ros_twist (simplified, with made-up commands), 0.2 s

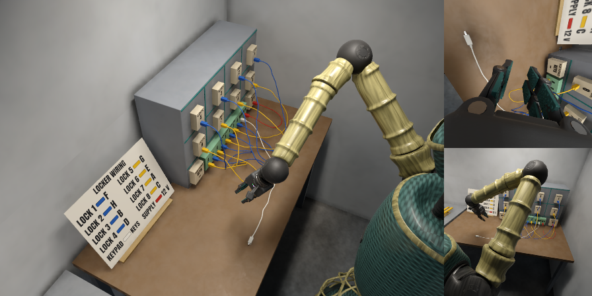R 636 65 201, 46 -5 -89, 83 -33 45, 32. Base. Camera 295 818 1265, 36 -61 -71, -86 -51 0

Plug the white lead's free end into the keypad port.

twist: {linear: {x: -0.063, y: 0.038, z: -0.102}, angular: {x: 0.17, y: 0.49, z: 0.53}}
gripper: {position: 0.032}
cmd_vel: {linear: {x: 0.000, y: 0.000}, angular: {z: 0.00}}
